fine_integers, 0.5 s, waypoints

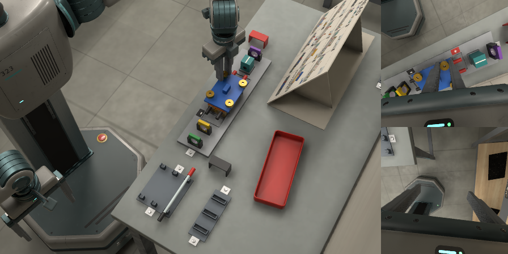R 436 -221 1024, 0 0 -100, 0 -100 0, 128. L 430 445 953, 0 0 -100, 8 100 0, 23. Base. Camera 1054 -259 2198, -39 34 -86, 72 69 -5
43642,-22077,102445,31400,-15,-41,12800,43000,44496,95342,-1294,-31382,-60,2347,0,0,0

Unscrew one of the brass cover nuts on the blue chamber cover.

43643,-22072,102444,31409,-15,-42,12800,43031,44506,95428,17992,-25701,-26,1282,-8,14,1
